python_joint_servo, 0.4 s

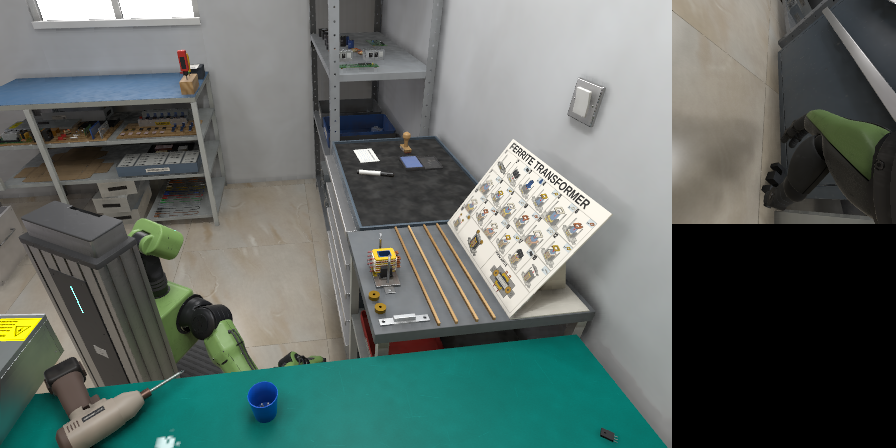R joints -37 51 121 -51 34, 330 -391 116, 4 -37 -93, 100 5 2, 76, tips 15 1 124, 24 92 126, 6 92 125, -10 40 66. Torso joints 38. Base. Camera -598 -900 1519, 76 35 -54, 41 -91 -1
arm.servo_j([-0.638, 0.895, 2.119, -0.894, 0.594])
arm.gripper.move(0.076)
arm.move_thumb(0.015, 0.001, 0.124)
arm.move_index(0.024, 0.092, 0.126)
arm.move_middle(0.006, 0.092, 0.125)
arm.move_ring(-0.010, 0.040, 0.066)
torso.move(0.038)
base.move(0.000, 0.000, 0.000)

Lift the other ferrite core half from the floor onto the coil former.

arm.servo_j([-0.515, 0.802, 1.877, -0.756, 0.428])
